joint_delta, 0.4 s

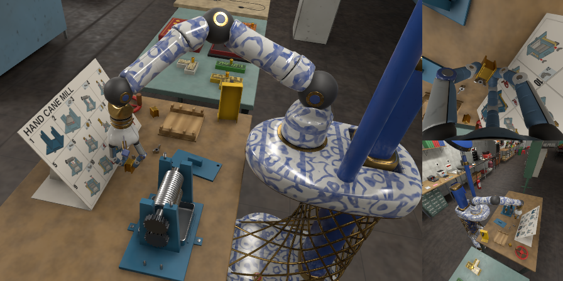R joints 10 63 53 80 -54 63 55, 584 190 89, 1 0 -100, 100 -5 1, 14, tips 0 -31 146, 6 4 145, -6 4 145. Torso joints 574. Base. Camera 247 861 807, 9 -76 -65, -98 -19 8

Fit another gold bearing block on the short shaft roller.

R562351578696418380456486t500521491i485486488m515486487 B500500500
